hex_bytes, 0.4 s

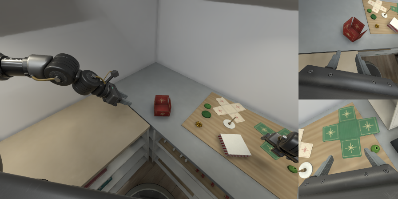R 608 552 207, 49 82 29, 51 0 -86, 96. L -114 421 396, 57 77 31, 48 0 -88, 46. Base. Camera 1420, 0 73 69, 100 0 0

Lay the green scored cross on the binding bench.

83A8578377C680687720480080080080080080094D800800800
